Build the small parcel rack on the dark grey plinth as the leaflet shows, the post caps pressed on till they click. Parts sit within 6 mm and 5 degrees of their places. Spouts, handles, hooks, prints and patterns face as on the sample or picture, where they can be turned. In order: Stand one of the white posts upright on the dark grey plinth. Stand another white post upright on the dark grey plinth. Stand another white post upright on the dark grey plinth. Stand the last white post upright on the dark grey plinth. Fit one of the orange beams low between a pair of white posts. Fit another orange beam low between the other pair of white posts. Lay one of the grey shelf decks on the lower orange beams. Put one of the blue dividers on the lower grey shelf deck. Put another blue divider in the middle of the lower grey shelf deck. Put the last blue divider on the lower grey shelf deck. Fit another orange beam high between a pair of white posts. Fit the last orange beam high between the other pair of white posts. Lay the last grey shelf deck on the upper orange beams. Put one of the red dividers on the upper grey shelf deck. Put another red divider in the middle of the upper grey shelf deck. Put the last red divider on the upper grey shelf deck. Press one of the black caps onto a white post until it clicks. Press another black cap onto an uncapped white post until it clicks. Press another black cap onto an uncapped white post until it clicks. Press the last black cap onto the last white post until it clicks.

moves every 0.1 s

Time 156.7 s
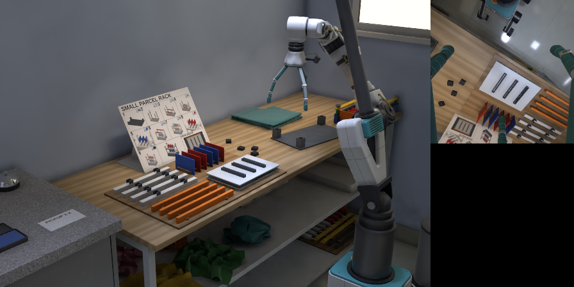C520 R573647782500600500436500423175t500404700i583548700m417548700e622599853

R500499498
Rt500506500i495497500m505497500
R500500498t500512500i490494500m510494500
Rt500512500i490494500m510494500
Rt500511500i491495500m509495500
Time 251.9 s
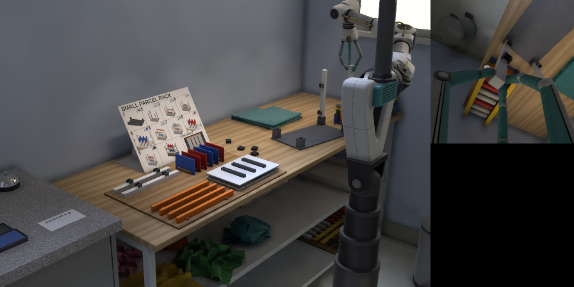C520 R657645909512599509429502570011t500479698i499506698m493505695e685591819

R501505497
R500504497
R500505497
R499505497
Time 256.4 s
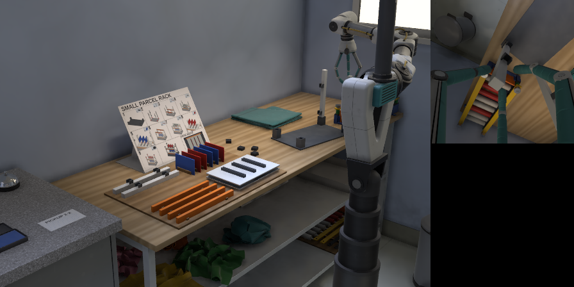C520 R656658909513599509429503570044t500471700i525514699m475514699e688597819

hold
hold
hold
hold
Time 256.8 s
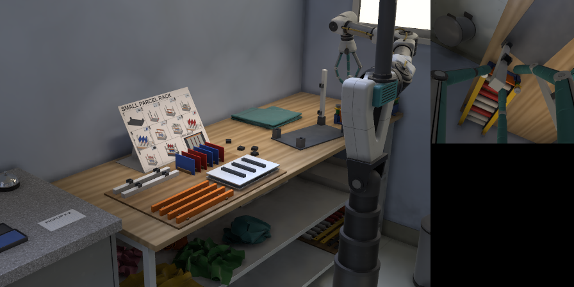C520 R656658909513599509429503570044t500471700i525514699m475514699e688597819

hold
hold
R500492498
R500484498
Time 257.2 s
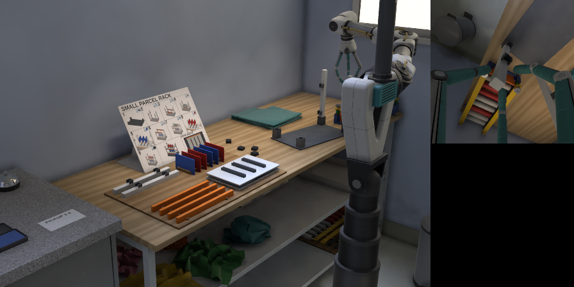C520 R657657909513599509429503570044t500471700i525514699m475514699e688597819

R500470498
R500461497
R499462497
R499470497
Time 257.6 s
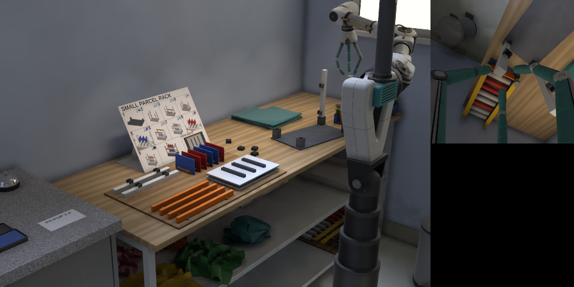C520 R656646909513599509429503570044t500471700i525514699m475514699e686594819

R500483498
R500491498
hold
hold
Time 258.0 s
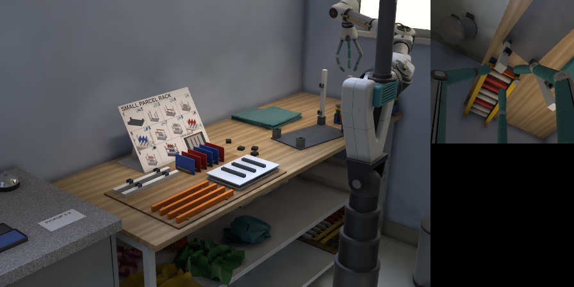C520 R656643909513599509429503570044t500471700i525514699m475514699e684593819

hold
hold
B501503500
B502509500
B503516500
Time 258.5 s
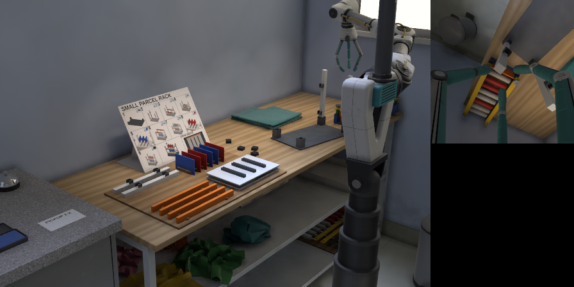C520 R656644909513599508429503570044t500471700i525514699m475514699e683592819

B504523500
B505530500
B506536500
R499497495 B507541501
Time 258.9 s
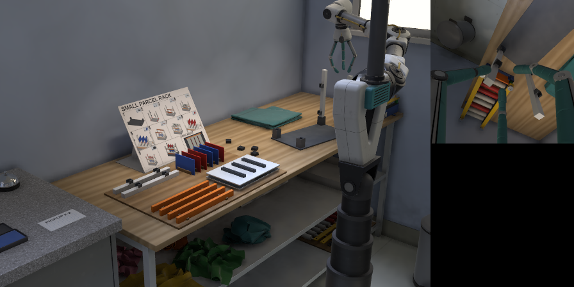C520 R646643900513599509429503570044t500471700i525514699m475514699e674592810

B508546501
B509551500
B510556500
B510560501
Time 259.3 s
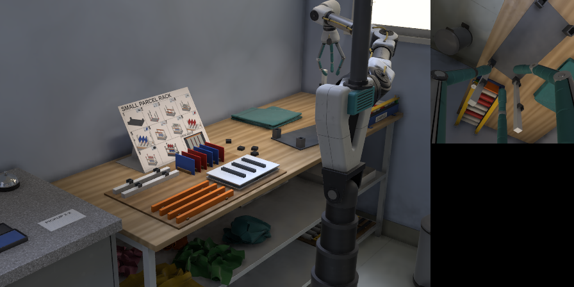C520 R629643886513599509428503570044t500471700i525514699m475514699e657592796

B511564501
B511567501
B512569501
R500499497 B512571501
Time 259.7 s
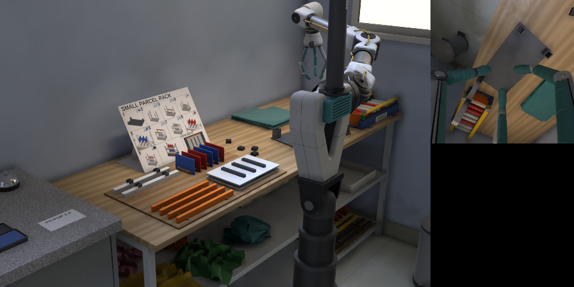C520 R609643870513599509428503570044t500471700i525514699m475514699e635592778

B513572500
B512573500
B512572501
B512571501
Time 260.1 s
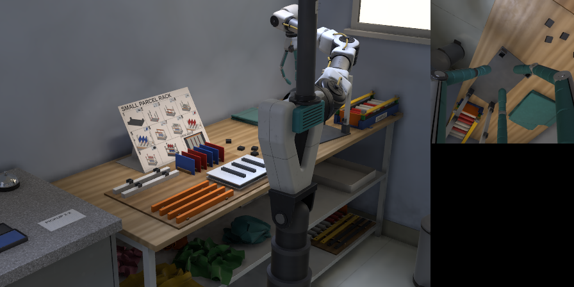C520 R581643846513599509428503569044t500471700i525514699m475514699e610593757

B513570501
B512569501
B511566501
B511562500
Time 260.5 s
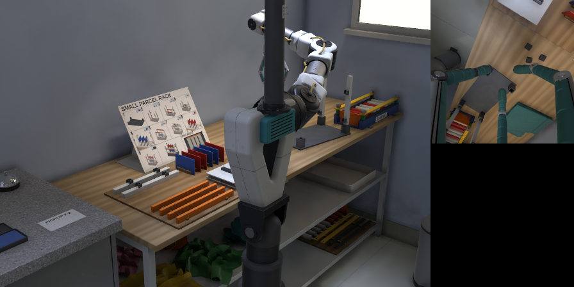C520 R557643827513599509428503569044t500471700i525514699m475514699e587593738

B510558500
B509554501
B508550501
B508545500
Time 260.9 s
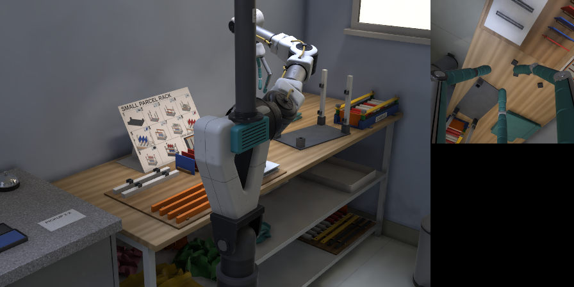C520 R539643811513599509428503569044t500471700i525514699m475514699e568593723

B507539500
B506532500
B505526501
B504520501
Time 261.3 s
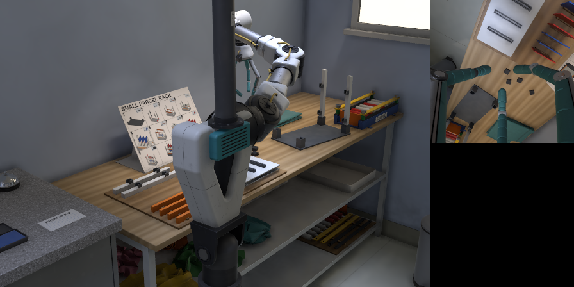C520 R527643802513599509428503569044t500471700i525514699m475514699e556593713

B502514500
B501507500
hold
hold
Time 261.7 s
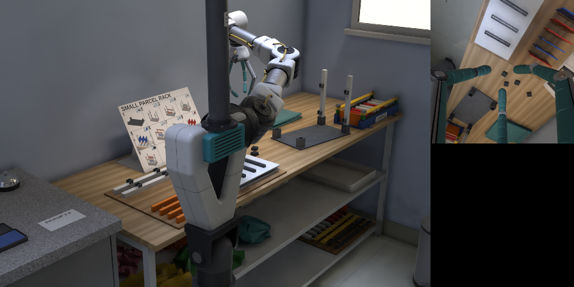C520 R524643799513599509428503569044t500471700i525514699m475514699e553593711

hold
hold
hold
hold
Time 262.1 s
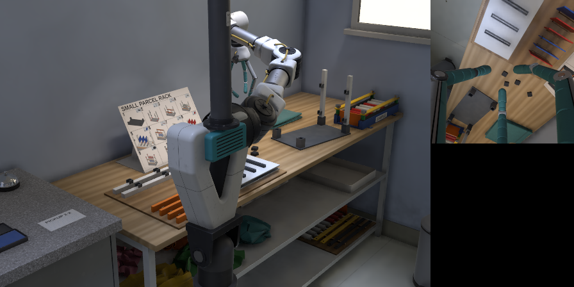C520 R525643800513599509428503569044t500471700i525514699m475514699e554593711

hold
hold
hold
R499499497
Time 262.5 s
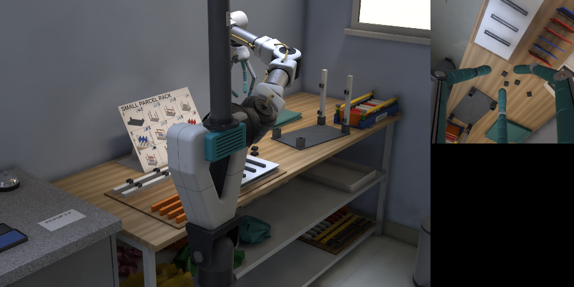C520 R524643799513599509428503569044t500471700i525514699m475514699e554593710

R495501494
R489504491
R477511484500500501500
R466517477
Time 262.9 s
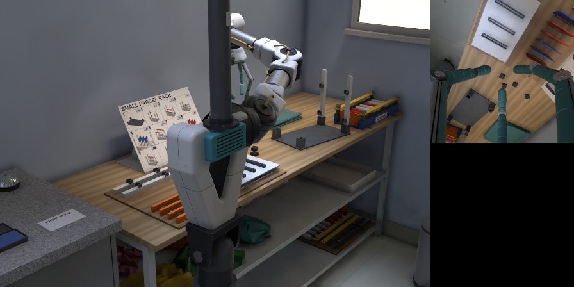C520 R520646797512599509428503569044t500471700i525514699m475514699e554593710

R456522471499500502500
R451525468498499502500
R448526467498499502500e493501503
R447527467498499502500
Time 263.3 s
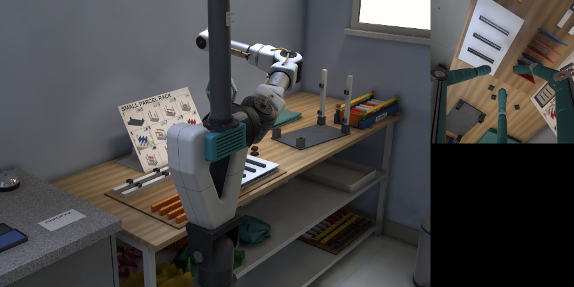C520 R503655787511599508427503568044t500471700i525514699m475514699e555596711

R447527467
R447527466499500503500
R448528467499500503500
R448528467498500503500
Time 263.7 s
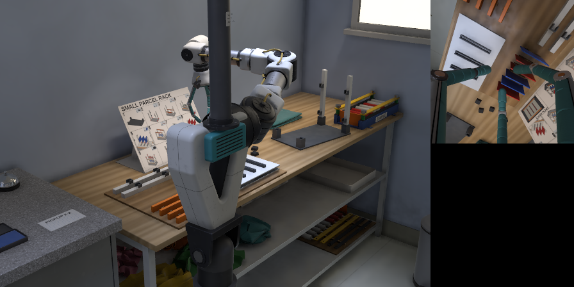C520 R485664776509599507427502568044t500471700i525514699m475514699e551596712

R448528467e476498507
R447528467498499502500e475497506
R447528467499499503500e472498507
R448529467e472500506
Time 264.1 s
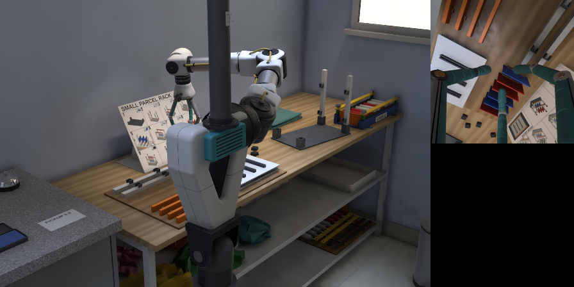C520 R467674765507600505426502568044t500471700i525514699m475514699e543595714

R448529467499499503500
R449529467
R448529467498500502500
R448529468498500502500
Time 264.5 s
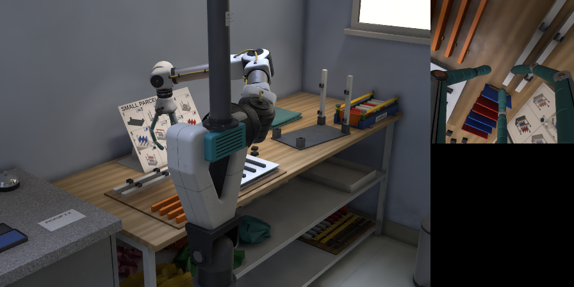C520 R449685755505600504426501567044t500471700i525514699m475514699e531596716

R449530468498500503500e461505503
R449531468
R450531468499499503500
R450532469
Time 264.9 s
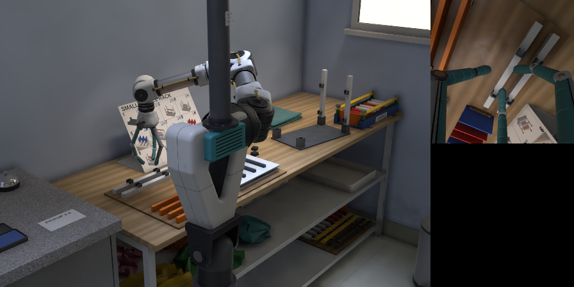C520 R432696744503600502426501567044t500471700i525514699m475514699e517598717

R450533470499499502500
R451535470499500502500e456515496
R457536472499500502500
R464535476
